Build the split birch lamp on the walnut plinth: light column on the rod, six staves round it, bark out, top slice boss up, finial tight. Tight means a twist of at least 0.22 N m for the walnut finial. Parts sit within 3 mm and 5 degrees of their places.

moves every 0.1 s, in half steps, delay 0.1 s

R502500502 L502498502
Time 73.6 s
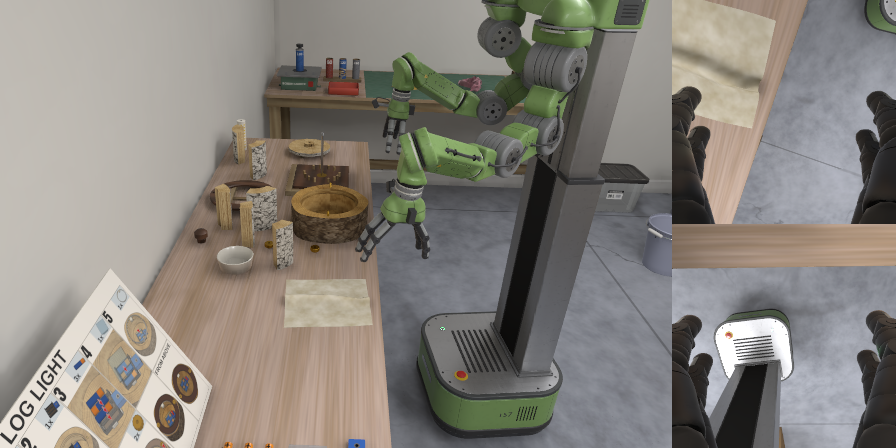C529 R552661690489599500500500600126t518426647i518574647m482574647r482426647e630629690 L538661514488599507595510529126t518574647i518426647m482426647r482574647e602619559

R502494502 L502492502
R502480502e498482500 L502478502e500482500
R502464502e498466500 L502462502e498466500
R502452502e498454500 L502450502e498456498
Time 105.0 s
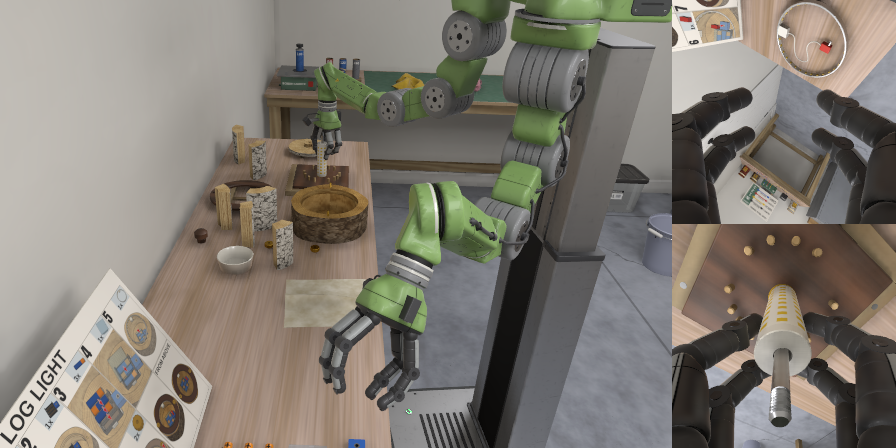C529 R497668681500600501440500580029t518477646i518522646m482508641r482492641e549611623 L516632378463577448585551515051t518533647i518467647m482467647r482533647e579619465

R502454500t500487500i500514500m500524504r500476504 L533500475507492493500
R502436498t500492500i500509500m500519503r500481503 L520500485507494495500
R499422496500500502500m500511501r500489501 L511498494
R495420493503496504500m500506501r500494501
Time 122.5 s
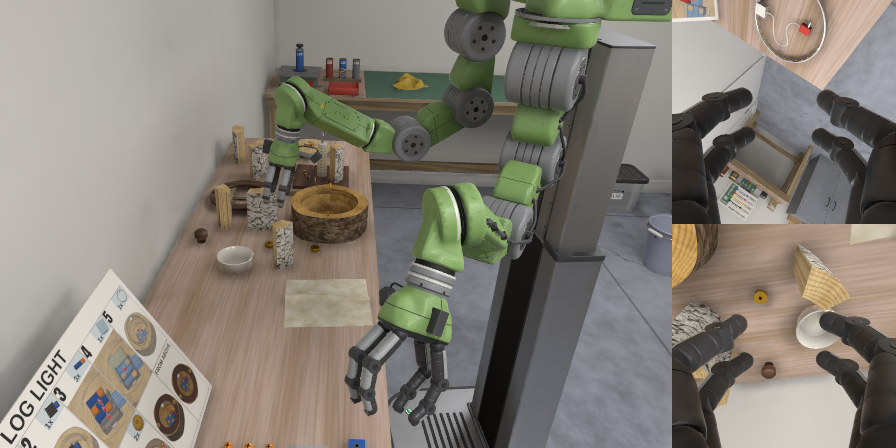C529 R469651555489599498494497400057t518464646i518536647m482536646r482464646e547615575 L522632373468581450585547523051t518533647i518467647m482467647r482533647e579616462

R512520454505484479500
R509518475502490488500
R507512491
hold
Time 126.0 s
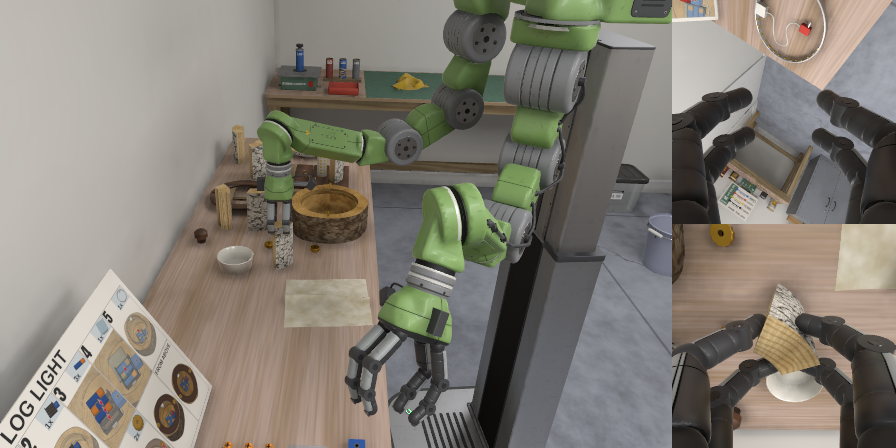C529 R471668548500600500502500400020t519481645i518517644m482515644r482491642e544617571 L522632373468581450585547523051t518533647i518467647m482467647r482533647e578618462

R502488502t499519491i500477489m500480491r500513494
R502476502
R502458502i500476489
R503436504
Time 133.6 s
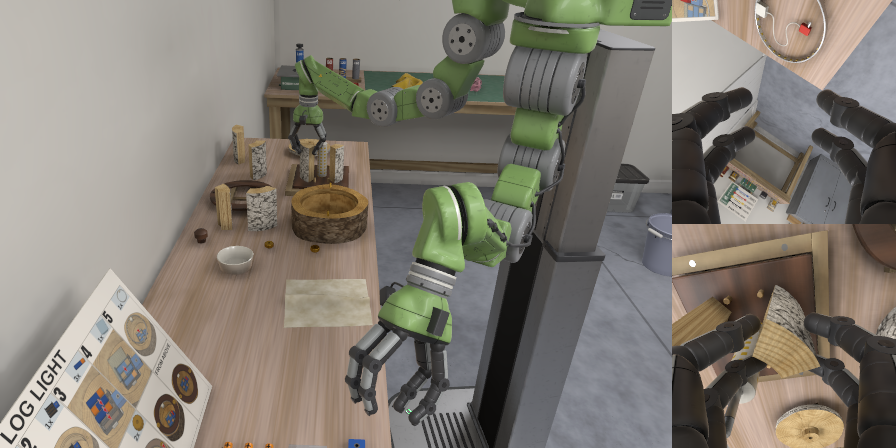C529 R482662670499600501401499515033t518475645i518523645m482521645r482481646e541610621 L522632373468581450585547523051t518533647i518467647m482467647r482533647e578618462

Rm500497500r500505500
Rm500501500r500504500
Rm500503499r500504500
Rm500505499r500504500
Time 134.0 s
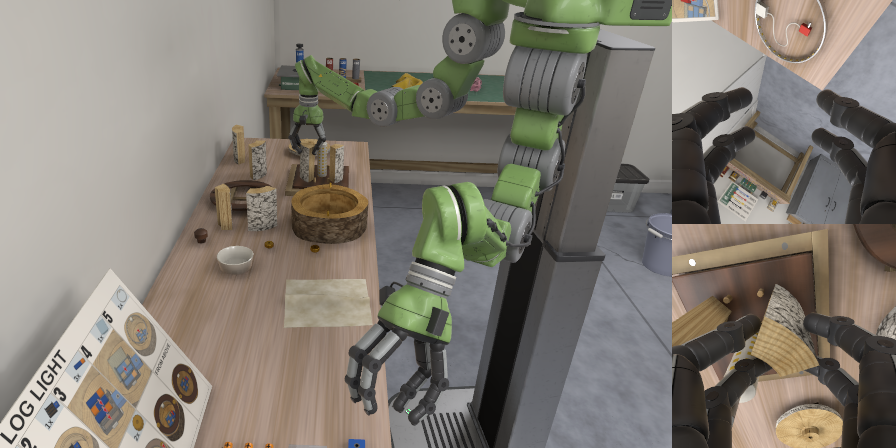C529 R482662670499600501401499514032t518475645i518523645m482520644r482486645e541610621 L522632373468581450585547523051t518533647i518467647m482467647r482533647e578618462

Rm500502500r500504500
hold
Rm500499500
R502496500t500496502i500506502m500507503r500479501
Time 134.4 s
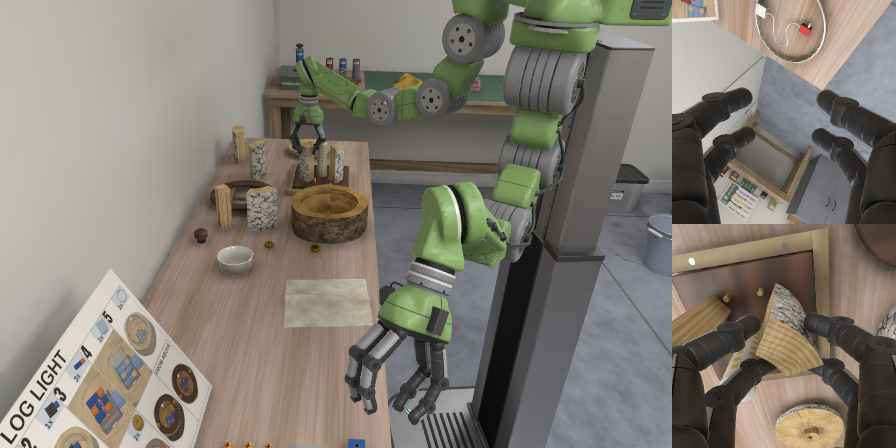C529 R482662670499600501401499514032t518475645i518523645m482522644r482490645e541610621 L522632373468581450585547523051t518533647i518467647m482467647r482533647e578618462

R502488500t500490502i500511502m500512503r500469501
R502478500t500488501i500513501m500514502r500463499
R502458500t500492500r500471497
R502438498503498504500i500505500r500481497
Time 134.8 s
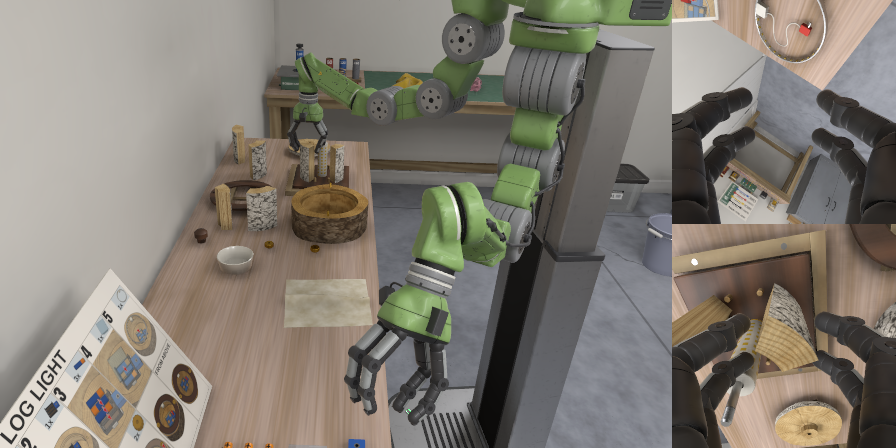C529 R482657670498600501401498514056t518463647i518535646m482535647r482456645e541608621 L522632373468581450585547523051t518533647i518467647m482467647r482533647e578618462

R497424490507492507500r500493499
R491420479512488513500r500508502
R482428468517482518500r500513502
R476448459521476523500r500512502
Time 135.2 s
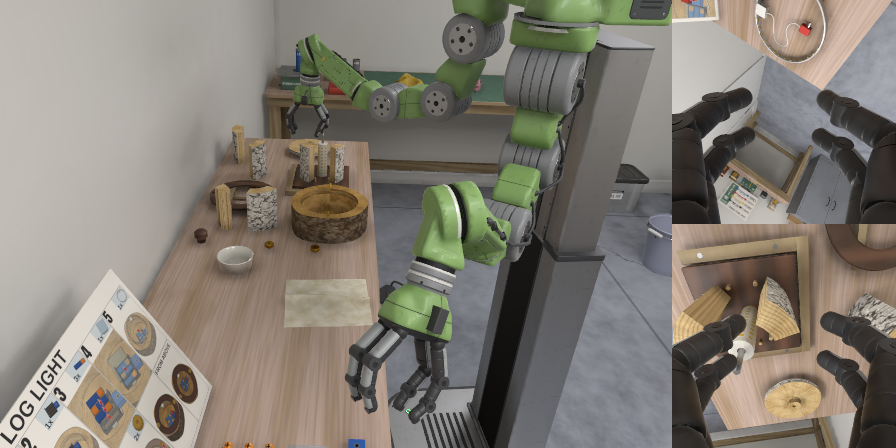C529 R479641667488599509401488505059t518463646i518537647m482537647r482455646e543607617 L522632373468581450585547522051t518533647i518467647m482467647r482533647e578618462

R473470449524470527500r500507501
R472486443526468529500
R472496441528466528500
R471500439528466528500e551544445
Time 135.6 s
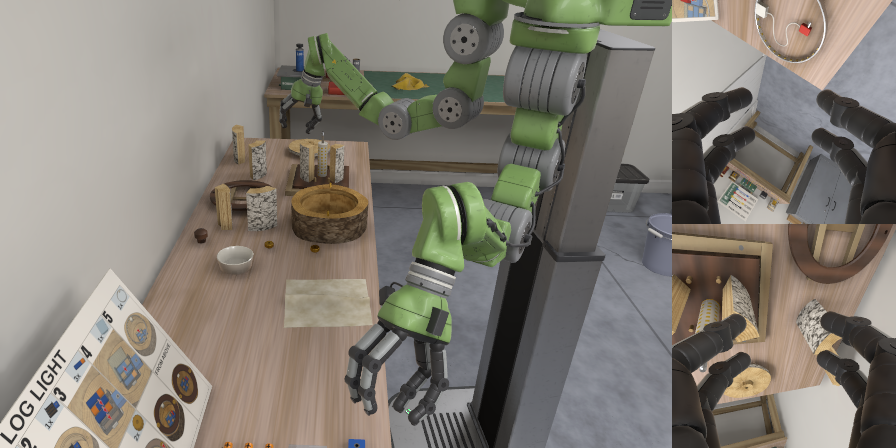C529 R473637657468592521406472482059t518463646i518537647m482537647r482462647e549615608 L522632373468581450585547523051t518533647i518467647m482467647r482533647e578618462

R474502441526468527500e550540449 Le500496500
R476502445524472525500
R482500456519476520500
R487498465514482512500
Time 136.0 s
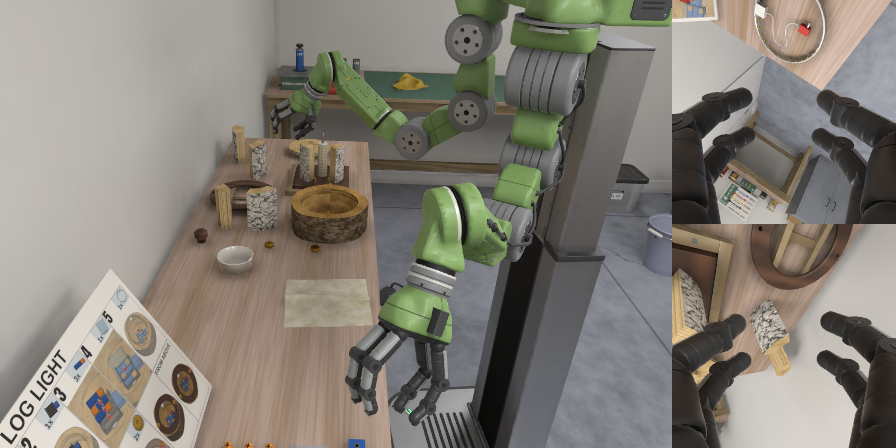C529 R466637644445579528421461453059t518463646i518537647m482537647r482462647e561625596 L522632373468581450585547523051t518533647i518467647m482467647r482533647e579617462

R493502477507488505500
R496502488502494502500
R499498496500496500500
hold
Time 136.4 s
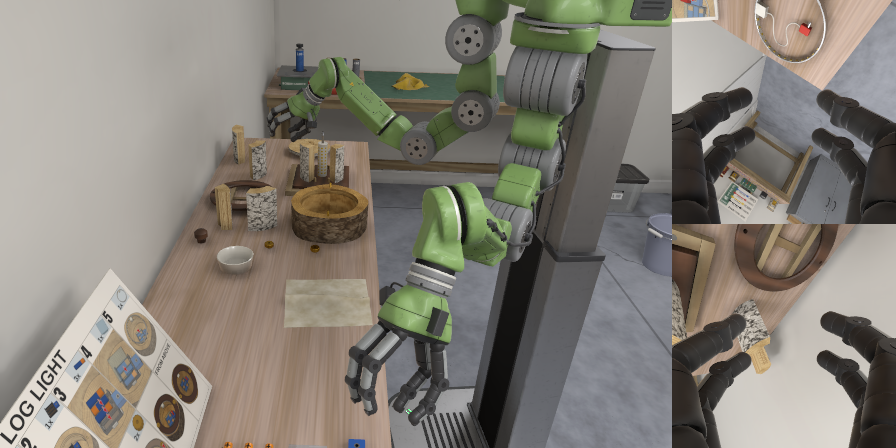C529 R465637640442577527424461447059t518463646i518537647m482537647r482462647e562626595 L522632373468581450585547523051t518533647i518467647m482467647r482533647e579617462

hold
R502500500
hold
B501500500
B507499500
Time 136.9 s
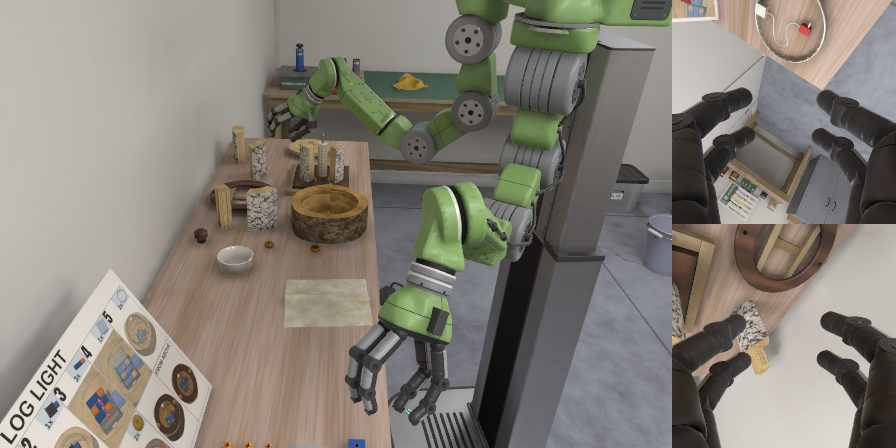C529 R465637640442577527425461447059t518463646i518537647m482537647r482462647e562626595 L522632373468581450585547523051t518533647i518467647m482467647r482533647e578617462

B517499500
B529498499
B538497499
B546496499
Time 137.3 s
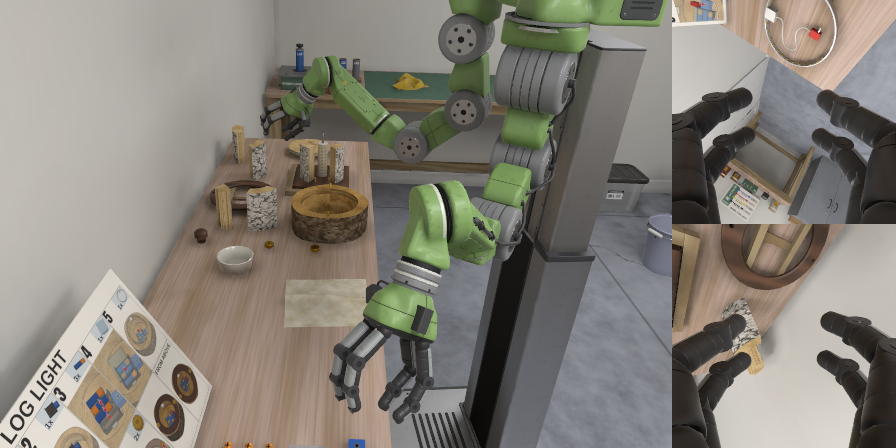C529 R455636640441576527425461447059t518463646i518537647m482537647r482462647e551626595 L512632373468581450585548522051t518533647i518467647m482467647r482533647e567617462

B550496499
B550496499
B547496499
B543496499
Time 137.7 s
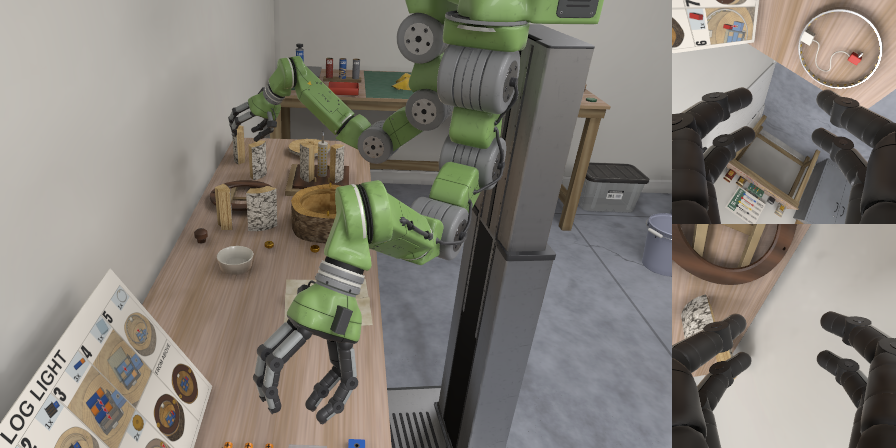C529 R432638640442577527424462447059t518463646i518537647m482537647r482462647e530626595 L488632373468581450586547522051t518533647i518467647m482467647r482533647e546617462

B535497499
B525498500
B513499500
hold
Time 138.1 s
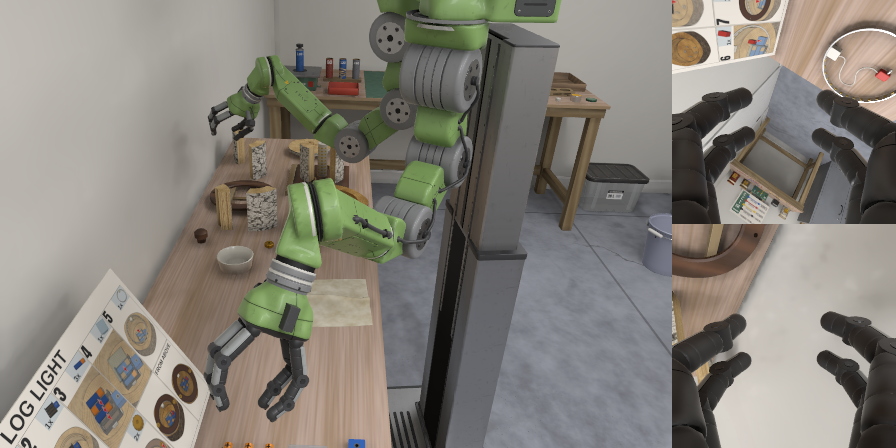C529 R420637641442577527424461448059t518463646i518537647m482537647r482462647e519626594 L476632373468581450586547522051t518533647i518467647m482467647r482533647e534617462

hold
hold
hold
hold
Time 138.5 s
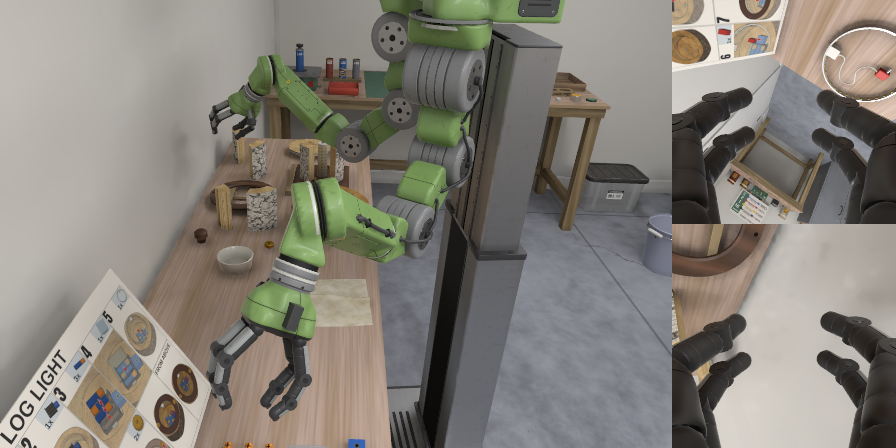C529 R423636641442576527424461448059t518463646i518537647m482537647r482462647e519626595 L479632373468581450585548522051t518533647i518467647m482467647r482533647e534617462

hold
hold
hold
hold
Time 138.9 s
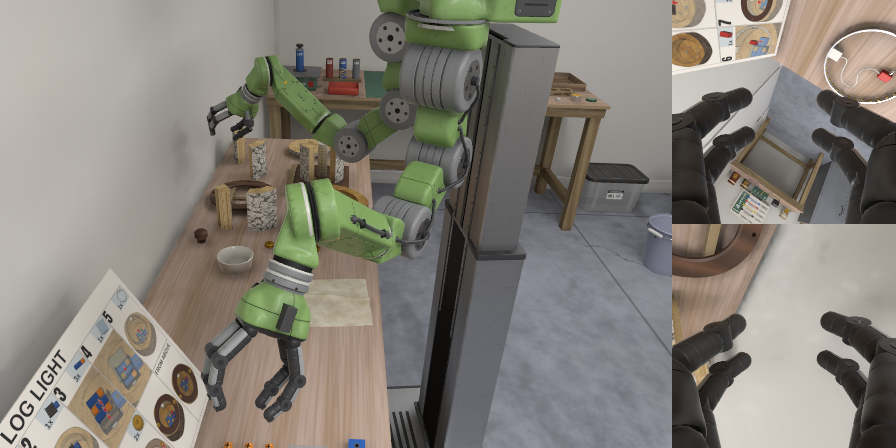C529 R421637641442577527424461448059t518463646i518537647m482537647r482462647e519626595 L477632373468581450585547522051t518533647i518467647m482467647r482533647e534617462

hold
R501498494500498498500
R498500486501494496500
R496500472503488492500
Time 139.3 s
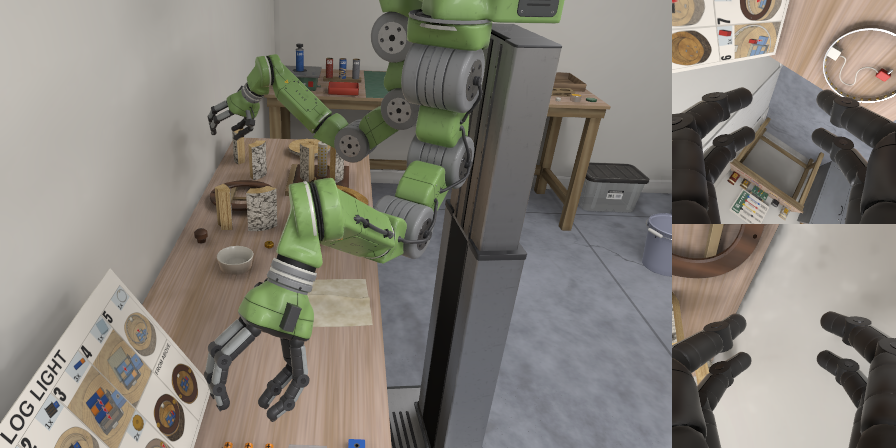C529 R421637639442577526425463446059t518463646i518537647m482537647r482462647e518626594 L478632373468581450585547522051t518533647i518467647m482467647r482533647e534617462

R498500460502482488500
R500498445501474480500
R501496435500470474500
R502496429499466468500
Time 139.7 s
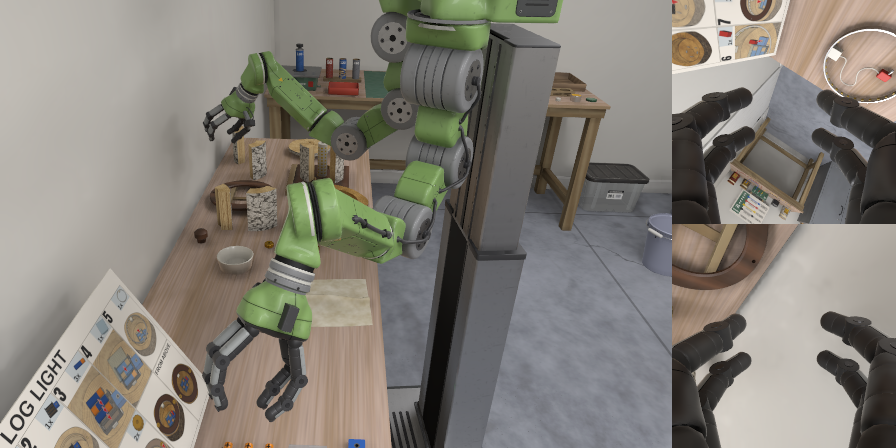C529 R421637628450585518431474433059t518463646i518537647m482537647r482462647e515623593 L477632373468581450585547522051t518533647i518467647m482467647r482533647e534617462

R502500427499464464500
R504510427499464464500
R506520428497464464500
R509538434497464462500
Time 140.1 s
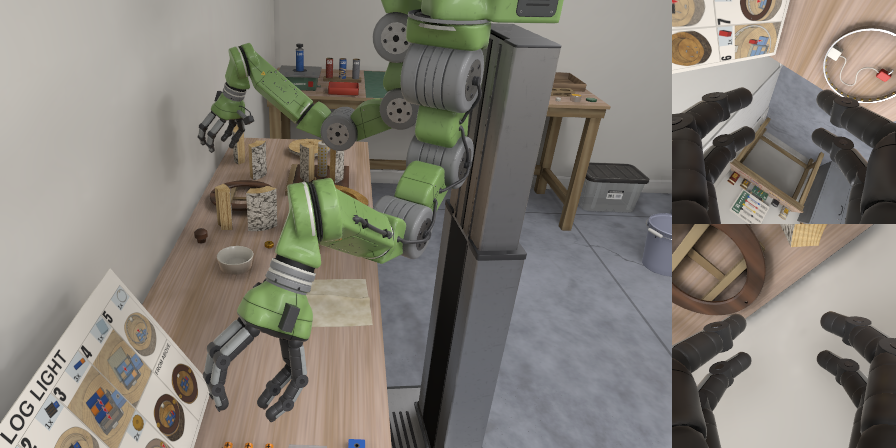C529 R422640611470595507446490416059t518463646i518537647m482537647r482462647e507615592 L477632373468581450585547522051t518533647i518467647m482467647r482533647e534617462

R509550438497466462500
R511558448495472466500
R510556458496476472500
R508542473497484480500
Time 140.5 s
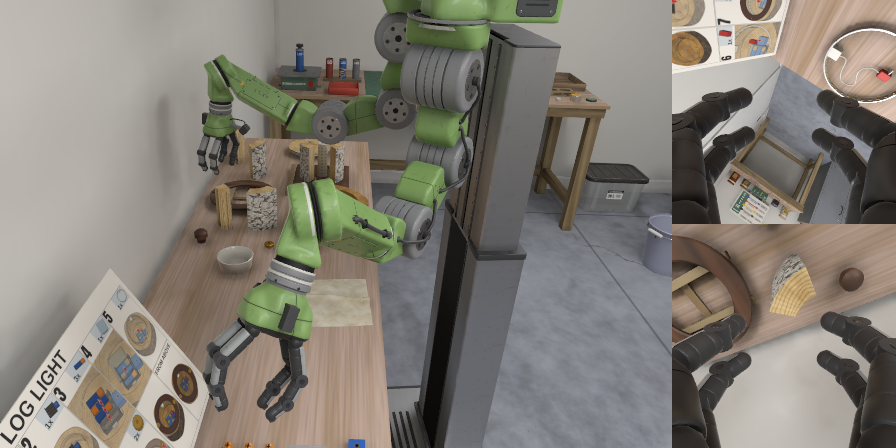C529 R424650600492600501463498407059t518463646i518537647m482537647r482462647e502612590 L477632373468581450585547522051t518533647i518467647m482467647r482533647e534617462

R506526485498490488500
R505512493 L502498502
hold
hold
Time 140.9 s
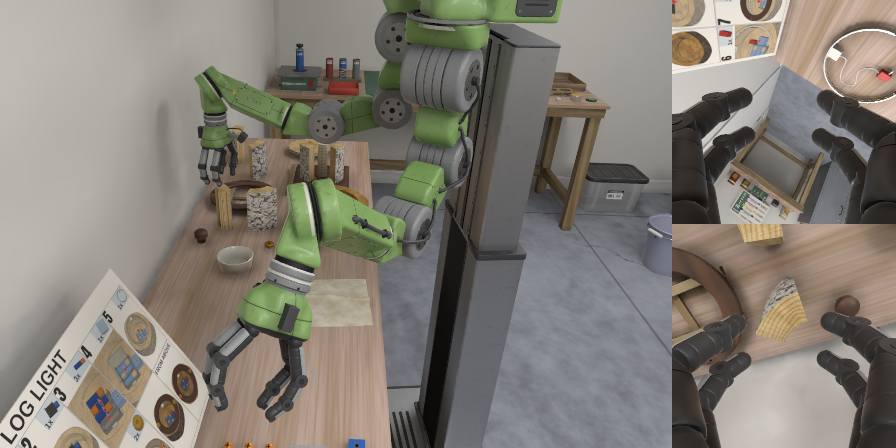C529 R425655597500600500469500405059t518463646i518537647m482537647r482462647e500611589 L477632373468581450585547522051t518533647i518467647m482467647r482533647e534617462

hold
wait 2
R501500504
R501500504
R501500504
